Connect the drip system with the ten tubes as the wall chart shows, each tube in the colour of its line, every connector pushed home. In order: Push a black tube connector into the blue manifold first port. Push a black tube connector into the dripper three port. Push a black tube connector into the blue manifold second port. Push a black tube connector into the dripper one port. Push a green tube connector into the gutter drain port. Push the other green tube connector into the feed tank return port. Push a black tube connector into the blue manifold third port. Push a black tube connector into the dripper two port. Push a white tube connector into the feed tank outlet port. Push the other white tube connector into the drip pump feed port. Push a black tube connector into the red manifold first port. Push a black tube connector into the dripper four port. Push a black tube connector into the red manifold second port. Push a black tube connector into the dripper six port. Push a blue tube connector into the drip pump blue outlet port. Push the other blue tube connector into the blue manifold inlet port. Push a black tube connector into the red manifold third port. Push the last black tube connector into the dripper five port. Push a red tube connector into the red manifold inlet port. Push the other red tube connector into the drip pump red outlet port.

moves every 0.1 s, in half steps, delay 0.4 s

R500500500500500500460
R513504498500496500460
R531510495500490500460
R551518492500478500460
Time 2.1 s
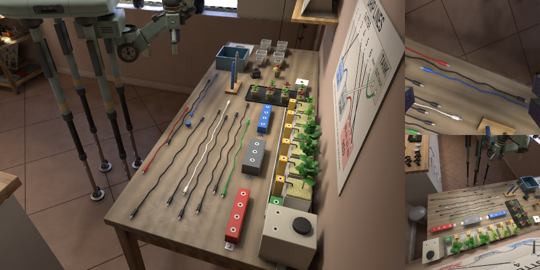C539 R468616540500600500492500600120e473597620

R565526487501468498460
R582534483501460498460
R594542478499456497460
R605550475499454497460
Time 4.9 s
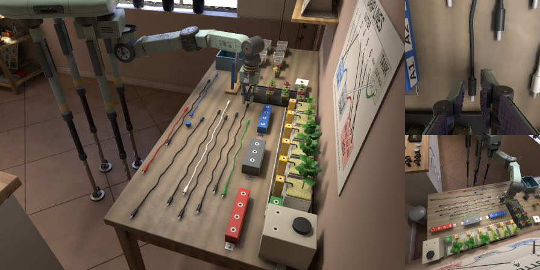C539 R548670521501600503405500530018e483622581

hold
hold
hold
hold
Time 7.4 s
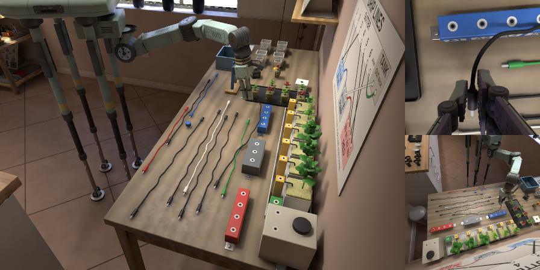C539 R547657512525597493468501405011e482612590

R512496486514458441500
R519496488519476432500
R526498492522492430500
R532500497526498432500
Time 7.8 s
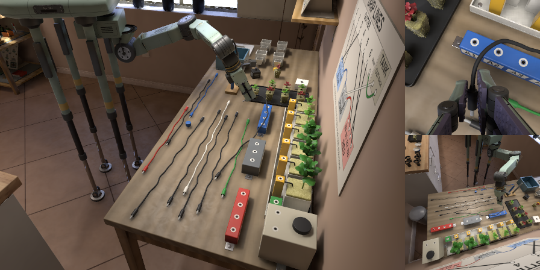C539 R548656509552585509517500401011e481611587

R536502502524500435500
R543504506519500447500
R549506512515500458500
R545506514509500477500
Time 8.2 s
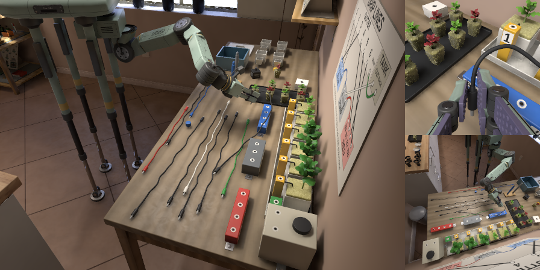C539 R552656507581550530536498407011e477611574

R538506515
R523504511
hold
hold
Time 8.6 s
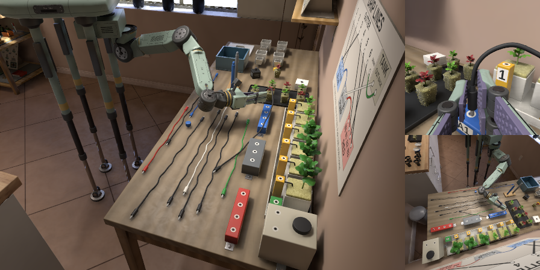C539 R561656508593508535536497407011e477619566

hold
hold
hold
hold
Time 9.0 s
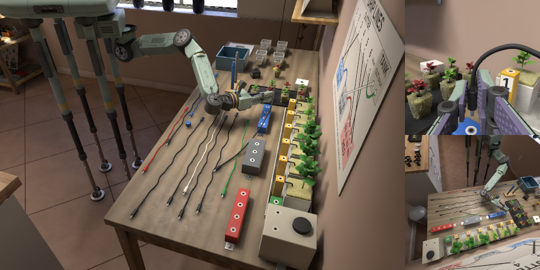C539 R566657510594505535535497406011e478621567

hold
hold
hold
hold
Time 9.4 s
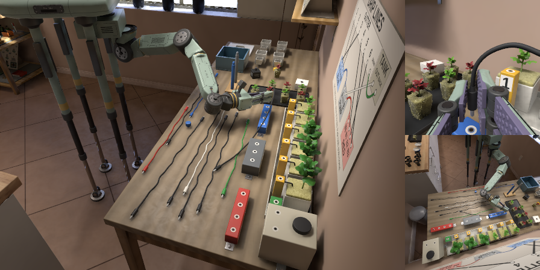C539 R566657510594505535535497406011e478621567

hold
hold
hold
hold
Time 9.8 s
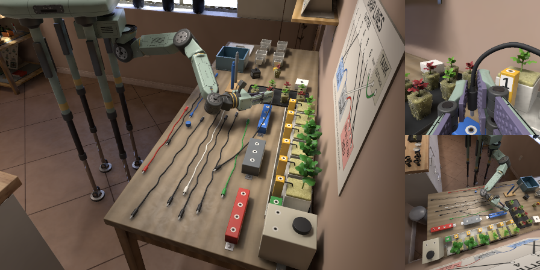C539 R566657510593505535535497406011e478621567

hold
hold
R500510500
R500518500
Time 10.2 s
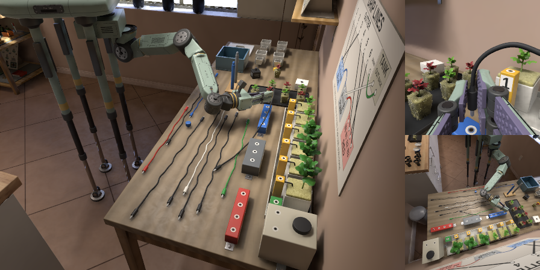C539 R566657510593505535535497406011e478621567

R500522500
R498522499
R498520499
R500516500
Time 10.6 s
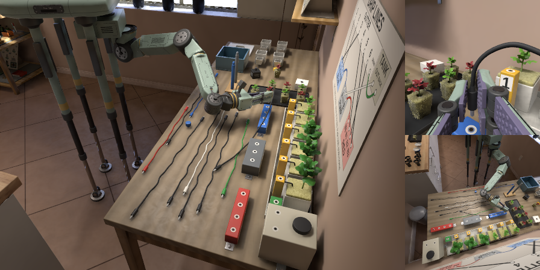C539 R566658510593505535535497406011e478621567

R500512500
R500516500
R500520500
R500524500
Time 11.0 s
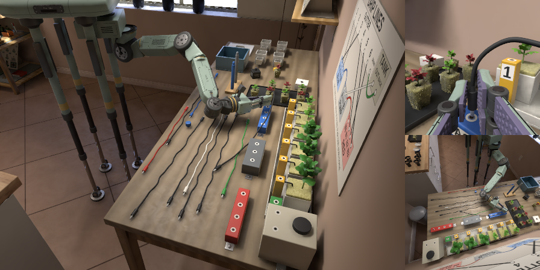C539 R566662510593505535535497406011e478624566

R501528498
R501532498
R501530498
hold
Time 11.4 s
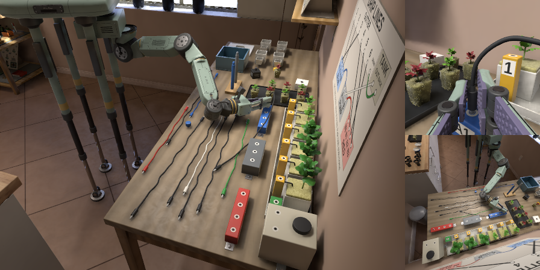C539 R566664510594504535535497407011e478626565

hold
hold
R500512500
R500502500499500506510
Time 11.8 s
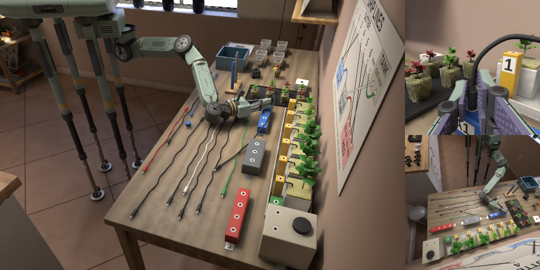C539 R566666510593502535536497407011e478627565

R500498500
hold
hold
hold
R487496495
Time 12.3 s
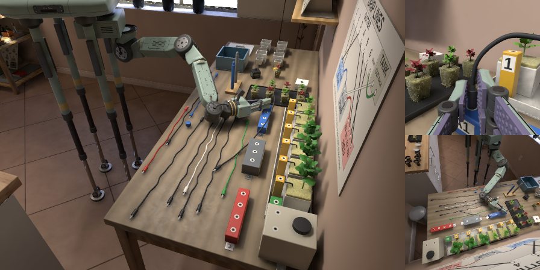C539 R566666510594504535535497406011e478627565

R471490490499500502500
R453484485495498513500
R445480487490496529500
R447480492483492546500
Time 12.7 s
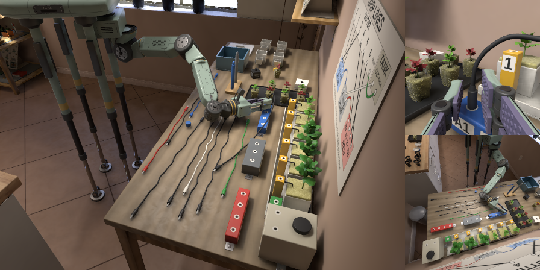C539 R566666510593505535536497407021e478626565

R450482499474486561500
R453482505469482570500
R453482510466482575519
R455484518461480575500
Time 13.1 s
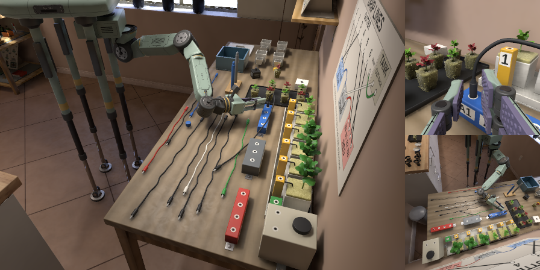C539 R557663507592516536537497407021e478621567

R461486524458480573500
R466486527454480571500
R470488531455480566500
R473486538458478557500
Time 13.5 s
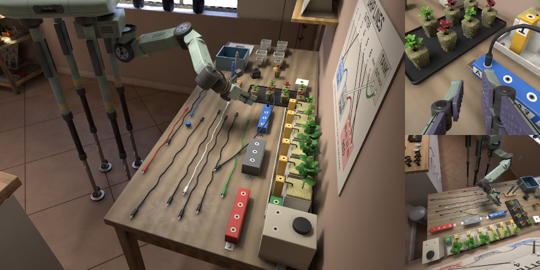C539 R547659507572558537547498412021e478615572

R477484540463476543500
R481476540479478525500
R486472536492482509500
R492480521499488502500
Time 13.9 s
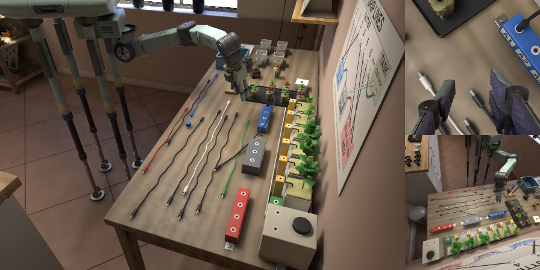C539 R538655513521596516561499421040e481616580

hold
hold
hold
hold
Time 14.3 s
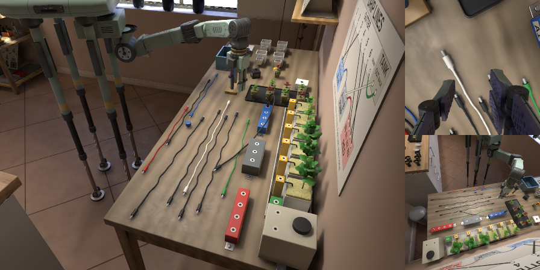C539 R534650521501600500572499431040e483616592

B499498500
B499493500
B498488500
B496484500
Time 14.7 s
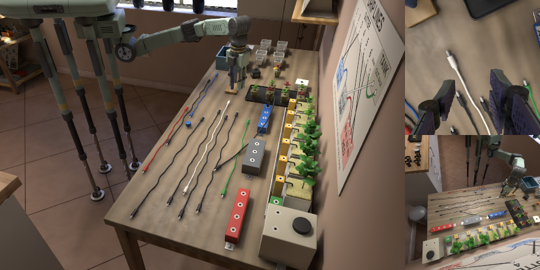C539 R534649522500600500574500433040e483616592

B495480500
B494475500
B494471500
B493468500
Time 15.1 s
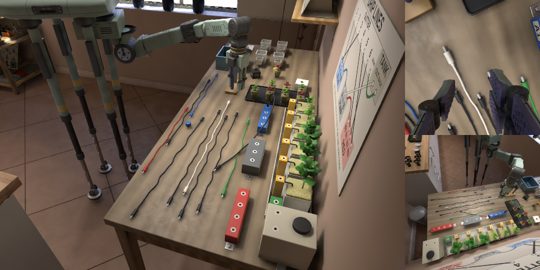C539 R533650519500600500574500433040e483616590

B492465500
B492463500
B491460500
B491459500
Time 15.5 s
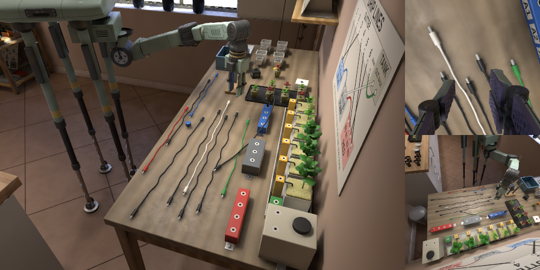C539 R532650507500600500574500433040e482616579

B491458500
B491457500
B490457500
B490457500
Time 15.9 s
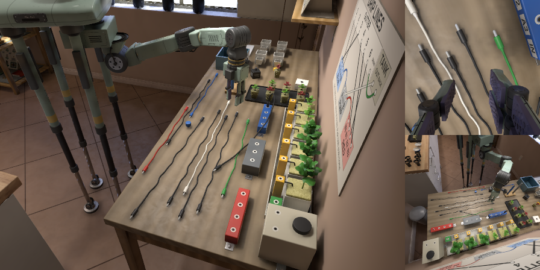C539 R529650490500600500574500433040e479616563

B491458500
B491460500
B491462500
B492464500
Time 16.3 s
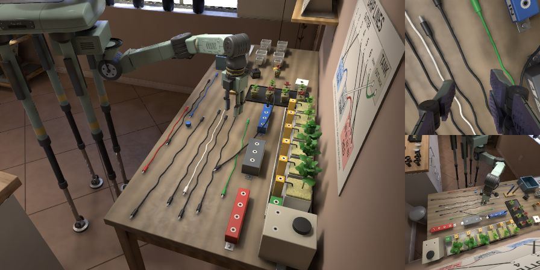C539 R527650471500600500574500433040e477616544

B493466500
B494470500
B494474500
B495478500
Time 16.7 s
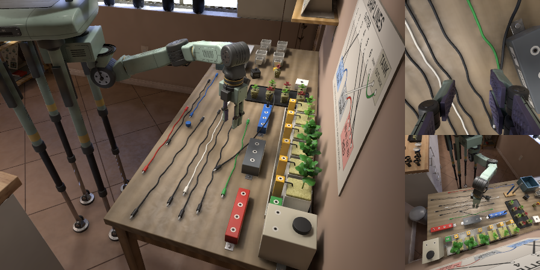C539 R524650456500600500574500433040e474616526

B496481500
B497486500
B498491500
B499496500
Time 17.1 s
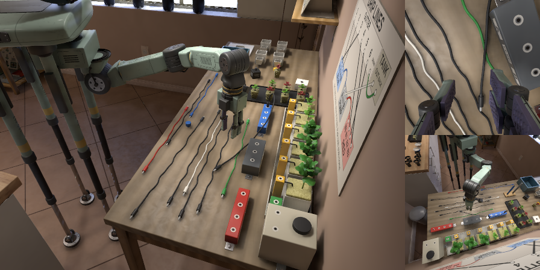C539 R523650442500600500574500433040e472616512

hold
hold
R489514487500500500481
R478532474
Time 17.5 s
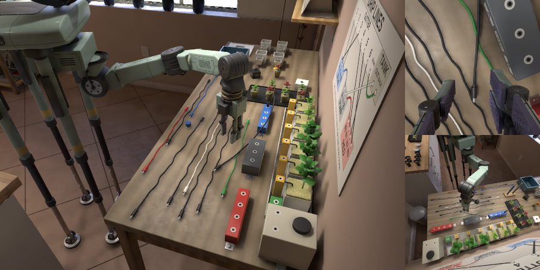C539 R522650435500600500574500433040e472616506

R473554466499500502500
R473566466496500502500
R480568475495500504500
R487556483
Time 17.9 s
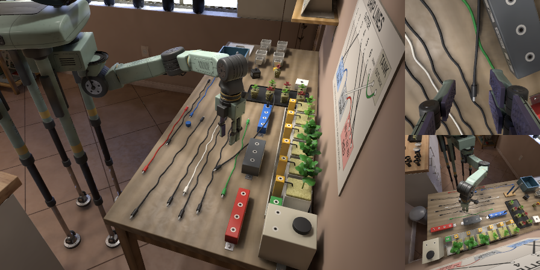C539 R521651435500600500574500433039e472616506

R493532492
R498510496499502502500
hold
hold
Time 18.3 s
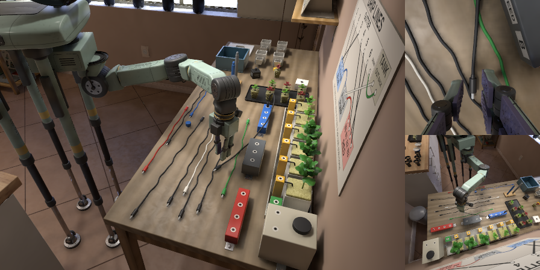C539 R515665427498600498574500433021e473623506

R502512501498500499496
R503526502498502499500
R503532502499502502500
R503528499
